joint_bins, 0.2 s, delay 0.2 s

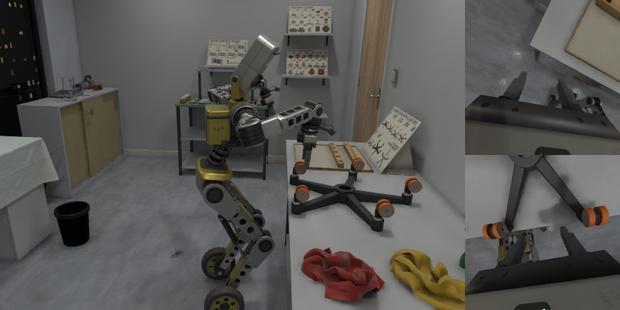R joints 66 102 -49 129 -70 100 43, 257 -380 169, -4 7 -100, -22 -97 -6, 68. L joints 84 111 -67 121 -84 82 12, 316 467 182, 37 0 -93, 0 -100 0, 62. Torso joints 315. Base. Camera -201 -1703 634, 12 94 -31, 99 -12 0

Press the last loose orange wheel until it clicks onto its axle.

134 81 115 124 124 139 170 158 128 128 128 128 128 128 128 143 128 128 128 128
